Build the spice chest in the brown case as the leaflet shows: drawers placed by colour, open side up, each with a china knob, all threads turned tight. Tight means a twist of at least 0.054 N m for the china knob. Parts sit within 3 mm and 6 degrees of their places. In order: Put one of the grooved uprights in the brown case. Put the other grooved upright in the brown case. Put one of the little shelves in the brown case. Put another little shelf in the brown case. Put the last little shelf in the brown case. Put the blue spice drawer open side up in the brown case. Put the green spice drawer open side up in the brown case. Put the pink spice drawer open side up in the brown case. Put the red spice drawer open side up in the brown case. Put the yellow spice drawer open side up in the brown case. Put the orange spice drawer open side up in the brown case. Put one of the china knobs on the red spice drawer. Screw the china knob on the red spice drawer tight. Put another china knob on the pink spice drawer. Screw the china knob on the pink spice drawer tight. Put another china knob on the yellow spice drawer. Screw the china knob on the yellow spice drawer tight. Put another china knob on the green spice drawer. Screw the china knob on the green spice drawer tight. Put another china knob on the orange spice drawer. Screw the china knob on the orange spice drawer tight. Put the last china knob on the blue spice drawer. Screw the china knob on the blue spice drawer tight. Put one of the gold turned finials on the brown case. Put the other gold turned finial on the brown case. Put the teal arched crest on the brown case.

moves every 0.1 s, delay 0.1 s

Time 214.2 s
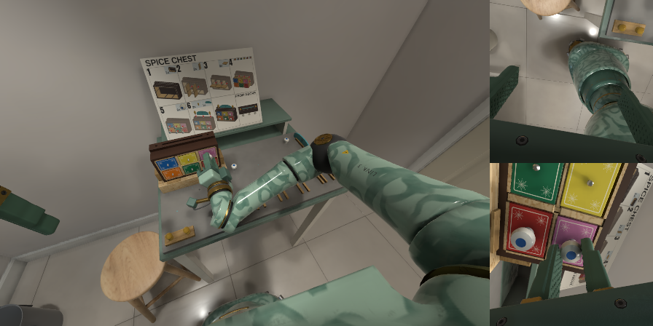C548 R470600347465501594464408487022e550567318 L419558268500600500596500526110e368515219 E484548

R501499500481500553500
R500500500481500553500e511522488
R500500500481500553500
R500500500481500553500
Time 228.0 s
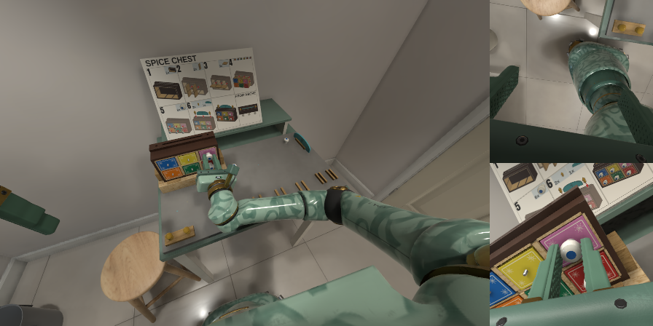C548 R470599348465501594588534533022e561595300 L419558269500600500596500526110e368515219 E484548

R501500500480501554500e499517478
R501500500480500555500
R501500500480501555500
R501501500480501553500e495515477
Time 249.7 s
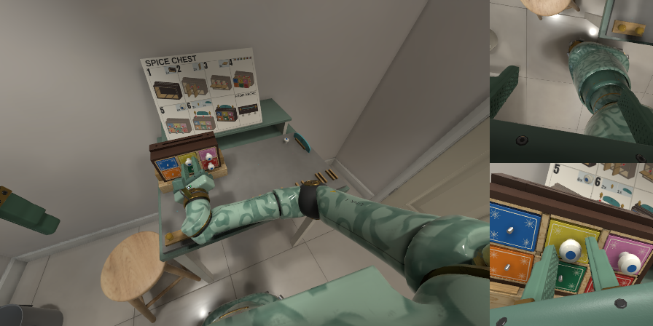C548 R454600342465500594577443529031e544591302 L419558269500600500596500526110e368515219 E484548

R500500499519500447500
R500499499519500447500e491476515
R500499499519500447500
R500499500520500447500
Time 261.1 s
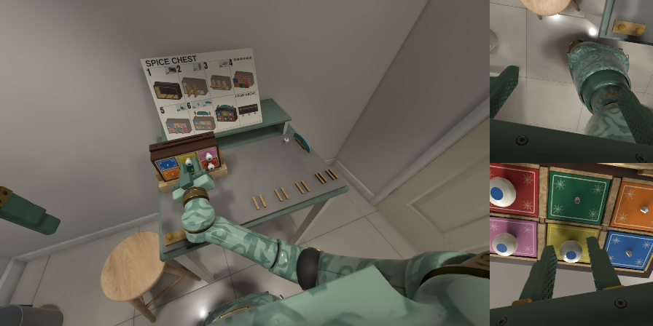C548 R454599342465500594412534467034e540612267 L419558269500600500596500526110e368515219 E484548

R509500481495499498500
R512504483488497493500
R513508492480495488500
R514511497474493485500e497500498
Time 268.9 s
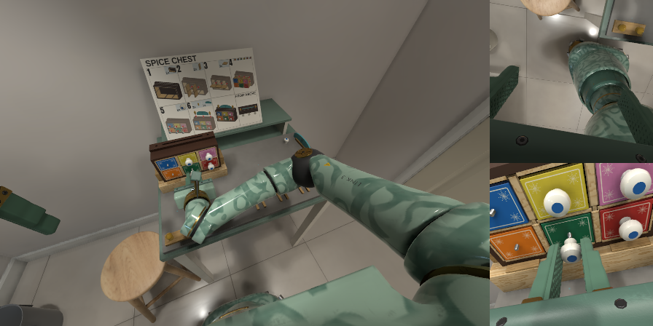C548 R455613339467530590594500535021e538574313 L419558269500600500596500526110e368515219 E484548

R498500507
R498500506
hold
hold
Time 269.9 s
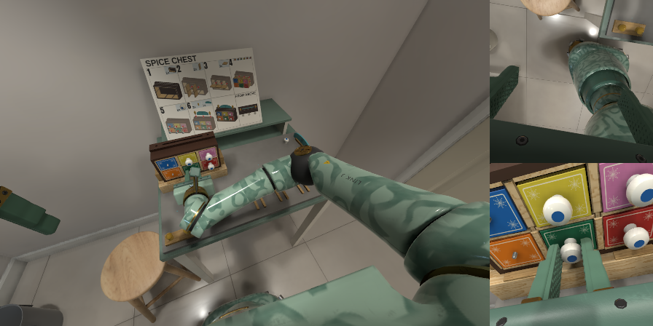C548 R454613342467530589594500535022e538572314 L419558269500600500596500526110e368515219 E484548

R500500501500500500510
R500499501500500500509
R500499500501500501500
R500499499509500503500
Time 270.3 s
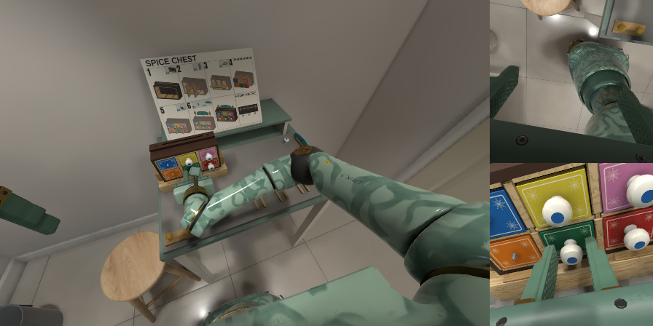C548 R454613342467530589594500535031e538572314 L419558269500600500596500526110e368515219 E484548

R500499498517500506500e493512491
R500499497519500507500
R500498497518499503500
R501499498518498481500
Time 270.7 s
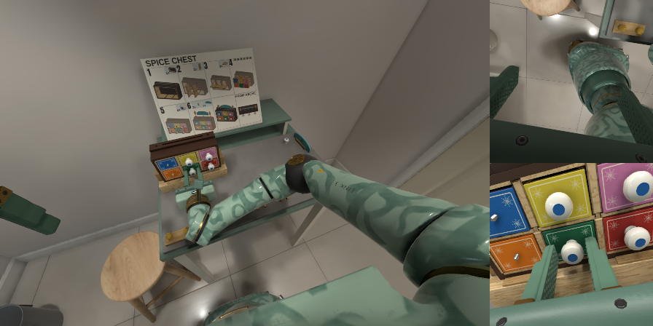C548 R454613342465507594594500535031e535576311 L419558269500600500596500526110e368515219 E484548

R500499499519499458500e486485504
R500499499520500447500
R500499499521500445500
R500499500520500446500
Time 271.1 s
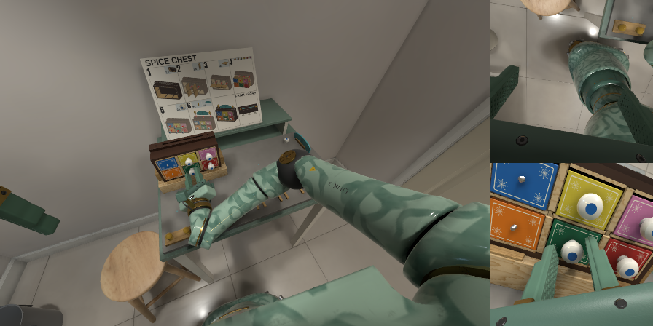C548 R454612341465501594573438528031e531572311 L419558268500600500596500526110e368515219 E484548

R500500500520500445500e492489500
R500500500520500444500e499498500
R501501500520500445500e502502500
R501500500521500445500e501502500
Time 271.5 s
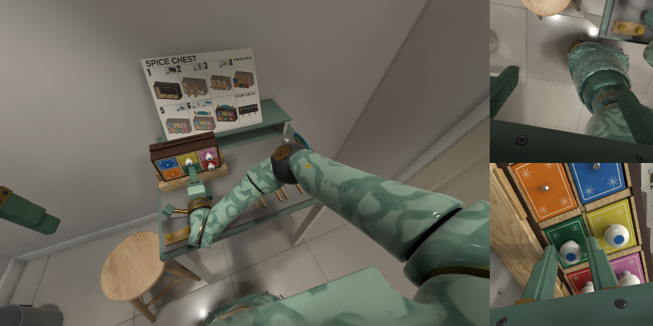C548 R454612341465501594502400502031e527568311 L419558269500600500596500526110e368515219 E484548

R501500499519500449500e498498500
R500500499512500467500
R500499500505500488496
R500499500501500498500
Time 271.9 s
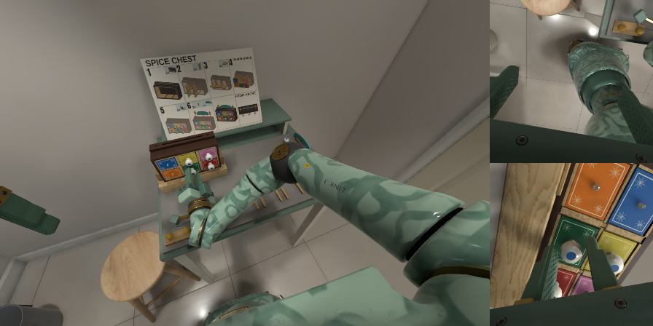C548 R454613341465501594446418481030e526567311 L419558269500600500596500526110e368515219 E484548

R500499500500500500496
hold
R500499500500500501496
hold
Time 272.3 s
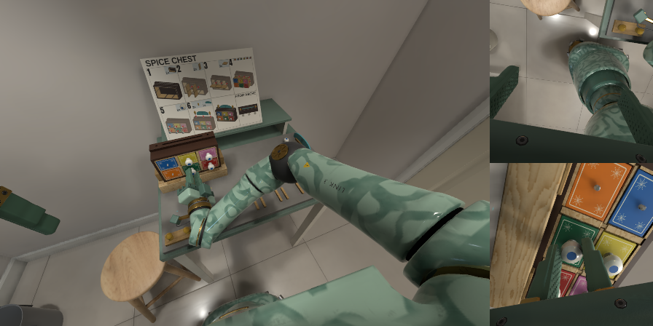C548 R454613341465501594446418480023e526567311 L419558269500600500596500526110e368515219 E484548

R501500500498500504496
R501499500492500521500
R500500500485500540500
R500500500482500549500
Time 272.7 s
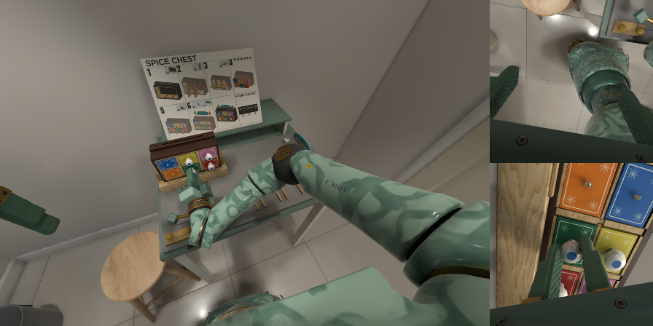C548 R454612341465501594464407488022e527568311 L419558269500600500596500526110e368515219 E484548

R501500500481500551500
R501500500481500551500
R500500500481500551500
R501500500481500551500e512517493
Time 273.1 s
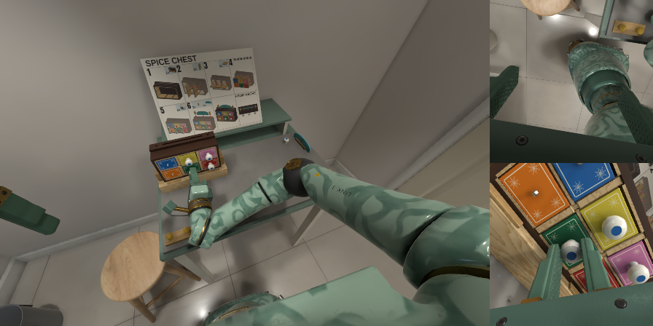C548 R454612341465501594529405512022e534578309 L419558269500600500596500526110e368515219 E484548

R501500500481500551500
R500499500481500550500
R500500500481500551500
R500500500481500551500e509517489
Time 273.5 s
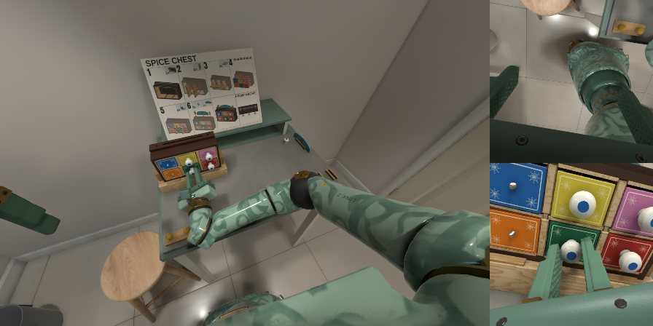C548 R454612341465501594588466533022e539586306 L419558269500600500596500526110e368515219 E484548

R500500500481500552500
R500500500481500551500
R500500500481501551500e506514486
R500500500481501550500
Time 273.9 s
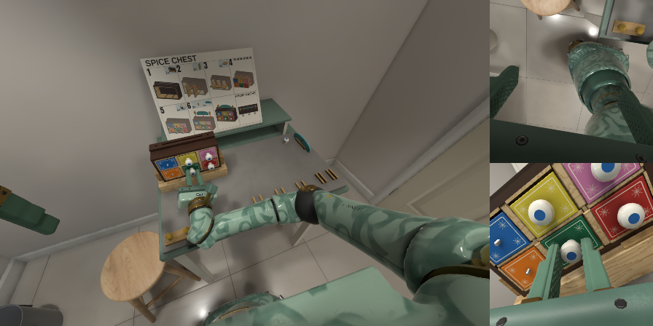C548 R454612341465501594583545531022e543593300 L419558269500600500596500526110e368515219 E484548

R500500500481500551500
R501500500481500551500e504514485
R501500500481501551500
R500499500481501551500
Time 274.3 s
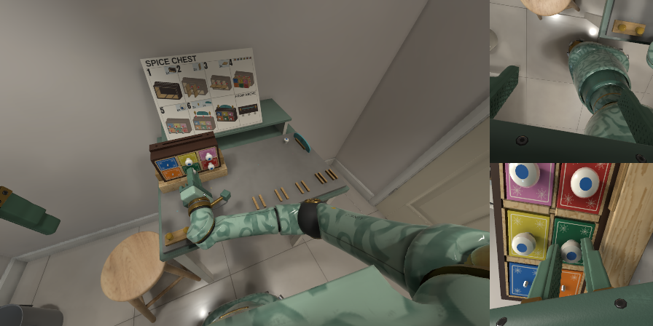C548 R454612342465501594527596509022e545599294 L419558269500600500596500526110e368515219 E484548

R500499500482500547500e501510486
R500499500489500529500
R500500500496500511510
R500500500500500502509
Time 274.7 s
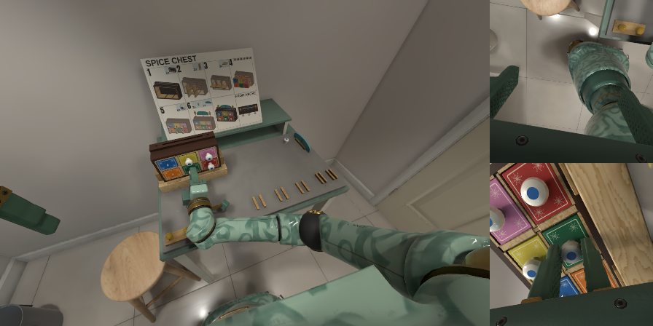C548 R454612342465501594473596489022e545603288 L419558269500600500596500526110e368515219 E484548

hold
hold
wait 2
R500499500508500479500
R500499500515500458500
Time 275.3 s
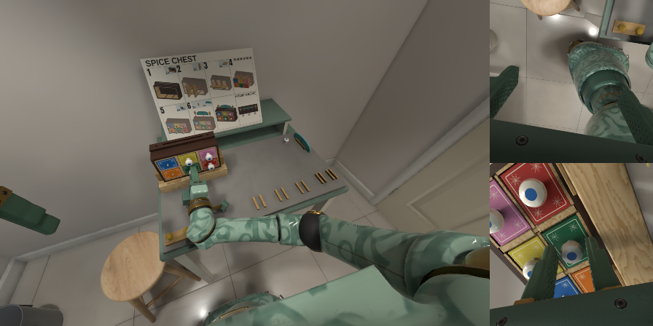C548 R454612342465501594473596489031e545604288 L419558269500600500596500526110e368515219 E484548

R500500500518500449500e498487518
R500500500519500449500
R501499500520499448500
R501499500519500449500e496485517
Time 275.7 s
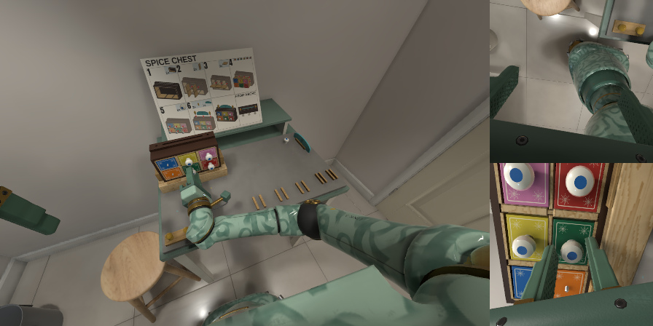C548 R454612342465501594539591514031e545599294 L419558269500600500596500526110e368515219 E484548

R500499500519500449500
R499500500519500448500
R500500499519500449500e493483514
R501500499518500449500
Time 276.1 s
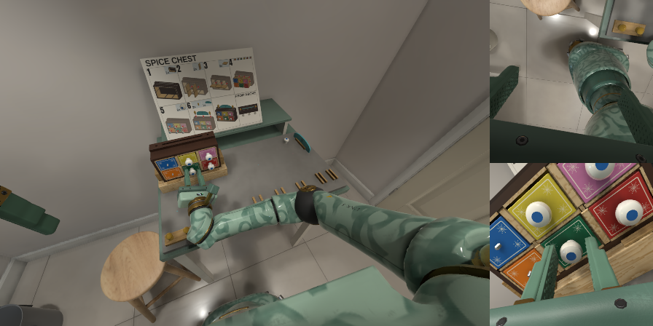C548 R454612342465501594589532533031e543593300 L419558268500600500596500526110e368515219 E484548

R500499500519500449500
R499499500519500449500
R500499500519500449500e489480511
R500500500518500449500
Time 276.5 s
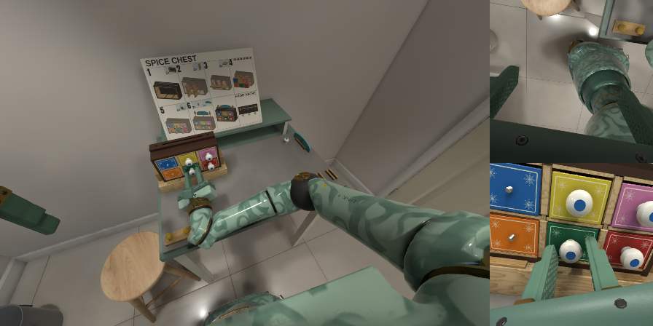C548 R454612341465500594583454531031e539586305 L419558269500600500596500526110e368515219 E484548

R500500499518500449500
R500500499519500449500e486480508
R500499500519500450500
R499499500519500449500
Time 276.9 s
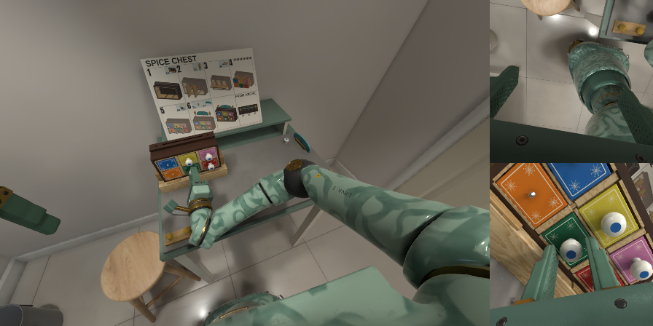C548 R454613341465500594526404510031e534577310 L419559269500600500596500526110e368515219 E484548

R500500499518500449500
R500499499517500452500
R500499500511500470500e488486501
R500500500504501489496
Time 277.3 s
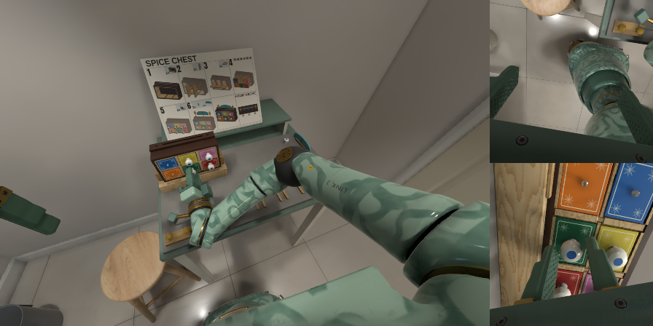C548 R454613341464501593455412483031e528569311 L419558269500600500596500526110e368515219 E484548

hold
R501500499499500500496
R501499500
R500499500500500500496
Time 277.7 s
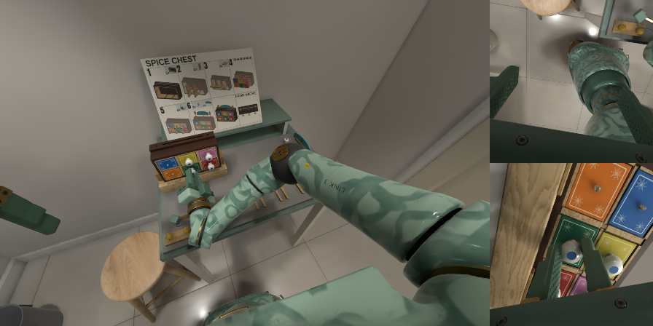C548 R454613341465501594446418481024e526567311 L419558269500600500596500526110e368515219 E484548

hold
R500500500499500504500
R501500500492500522500
R501499500485500540496
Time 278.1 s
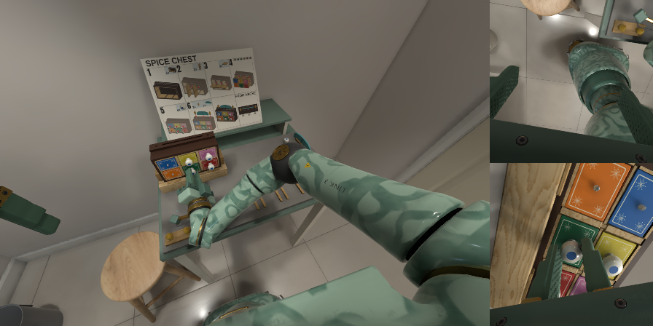C548 R454613341465501594447417481023e527567311 L419558269500600500596500526110e368515219 E484548

R501499500482500549500
R500499500481500551500e514520496
R500499500481500551500
R500500500481500552500
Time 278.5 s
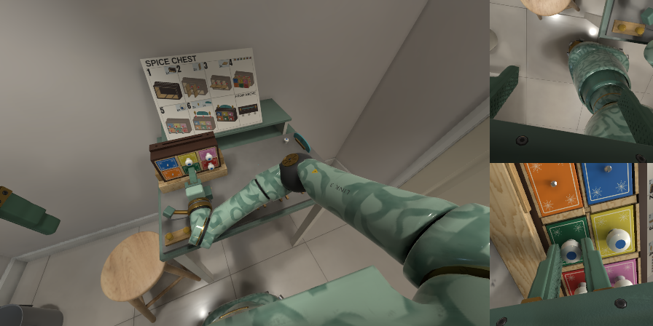C548 R454612342465501594510401505022e533575310 L419558269500600500596500526110e368515219 E484548

R501500500482500551500e512518492
R501500500481500551500
R500500500481500551500
R500500500481501550500
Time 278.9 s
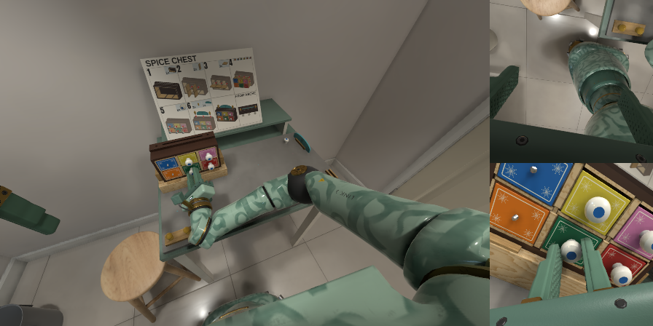C548 R454612342465501594575441529022e538584307 L419558269500600500596500526110e368515219 E484548

R501500500481500551500e508517489
R501499500481500552500
R500499500481500551500
R500500500481501551500e505515486
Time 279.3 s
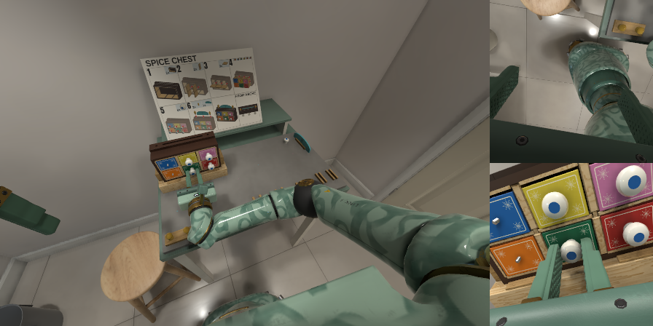C548 R454612342465501594592517535022e542591302 L419558269500600500596500526110e368515219 E484548

R500500500482501550500
R500500500481501551500
R500500500481500551500
R500500500481500551500e503512485
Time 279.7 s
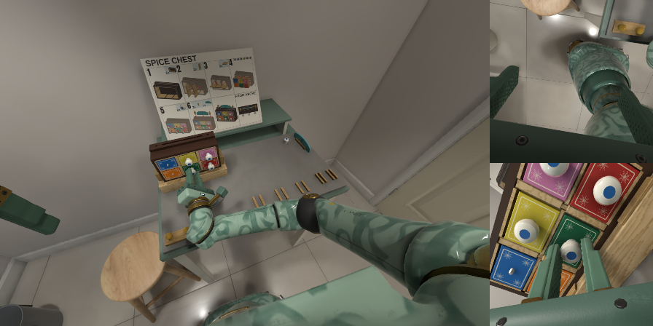C548 R454612342465501594553583519022e544598295 L419558269500600500596500526110e368515219 E484548

R500500500481500551500
R500499500482501548500
R500499500488501530500
R500500500496500511510
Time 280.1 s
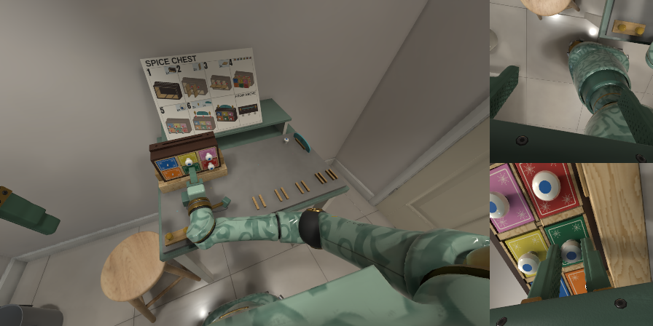C548 R454612342465501594482598493022e545603288 L419558269500600500596500526110e368515219 E484548

R500500500500500502509
R500500501500500500500
hold
hold
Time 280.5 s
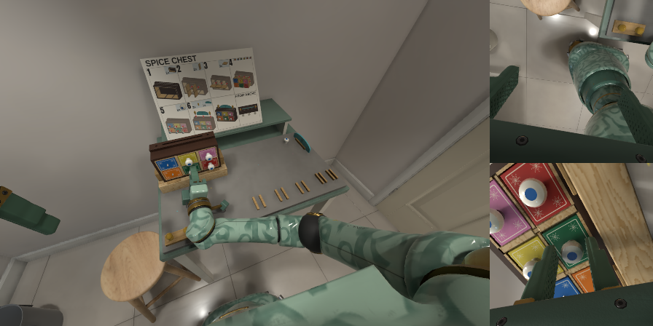C548 R454612342465501594472595489031e545604287 L419558269500600500596500526110e368515219 E484548

hold
R500499499508500479500e500493510
R500499499516499458500
R500499500519499449500
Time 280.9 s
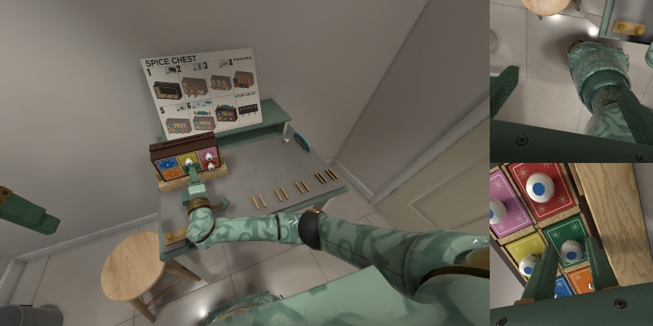C548 R454612342465501594493600497031e545603288 L419558269500600500596500526110e368515219 E484548

R501500500519500449500e497487517
R501499500519500448500
R500500500519500448500
R500500500519500449500e494485515
